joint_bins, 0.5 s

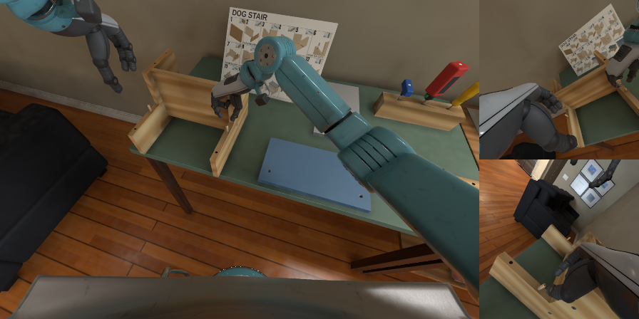R joints 65 3 -45 67 61 -75 -30, 558 47 967, 2 5 -100, 28 96 5, 11, tips 15 28 125, 15 65 125, 6 43 74. L joints 77 48 -43 118 60 -105 51, 494 244 1137, -1 0 -100, -100 -1 1, 59, tips 16 -9 124, 21 -83 125, 4 -83 125. Torso joints 326. Base. Camera 132 1 1370, 56 1 -83, 2 -100 0

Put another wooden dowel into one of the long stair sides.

131 128 129 130 129 124 131 31 128 128 128 128 128 128 128 128 128 128 128 128 128 128 128 128 156 128 128 128 128 128 128 128 128 128 128 128 128 128
